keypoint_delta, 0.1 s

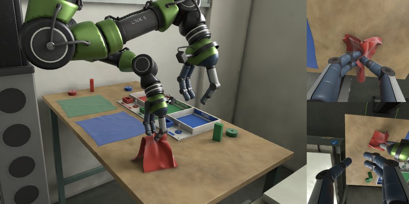R 127 228 657, 0 100 0, -72 0 69, 28, tips 0 -23 145, 12 22 147, -12 22 147. L 22 421 783, -1 100 2, 59 2 -81, 0, tips 0 12 143, 12 -1 145, -12 -2 145. Base. Camera 513, 1 35 93, 100 -4 0

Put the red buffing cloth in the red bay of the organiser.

R500501500504499497497499503t500500500i500500500m500500500 L504435522498501500498500500t500478488i500517490m500516491
